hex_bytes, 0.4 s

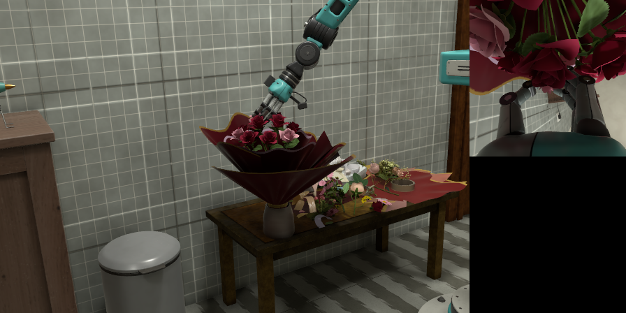R 63 234 1332, -65 75 -12, 7 -10 -99, 19, tips 0 -17 121, 19 11 122, 0 17 122, -19 13 122. Camera 604, -1 25 97, 100 6 0

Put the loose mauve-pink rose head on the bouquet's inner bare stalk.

8247FA81D800800800F6F8007D781780081280A80081780080080E80C
